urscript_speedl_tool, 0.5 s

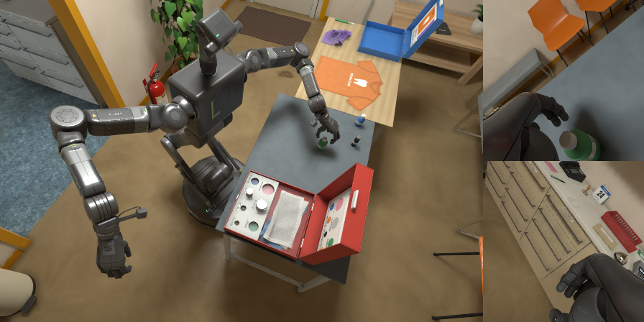R -330 887 168, 1 100 0, 12 0 -99, 24, tips 15 27 124, 21 67 125, 4 66 125, -12 67 122, -28 69 109. L 472 1100 821, 0 100 0, -92 0 40, 58, tips 15 -11 124, 24 -84 125, 6 -84 125, -10 -40 66, -21 -39 59. Base. Camera 1949, 3 85 52, 100 -3 0

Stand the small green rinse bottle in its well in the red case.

speedl(in_tool([0.000, 0.000, 0.000, 0.00, 0.00, 0.00]), a=5) # right
rq_move(191) # right
set_thumb([0.000, 0.000, 0.000]) # right
set_index([0.000, 0.000, 0.000]) # right
set_middle([0.000, 0.000, 0.000]) # right
set_ring([0.000, 0.000, 0.000]) # right
set_little([0.000, 0.000, 0.000]) # right
speedl(in_tool([0.000, -0.001, 0.058, 0.00, 0.00, 0.00]), a=5) # left
rq_move(145) # left
set_thumb([0.000, -0.011, 0.000]) # left
set_index([0.000, 0.016, 0.000]) # left
set_middle([0.000, 0.016, 0.000]) # left
set_ring([0.000, 0.000, 0.000]) # left
set_little([0.000, 0.000, 0.000]) # left
set_base([0.000, 0.000, 0.000])
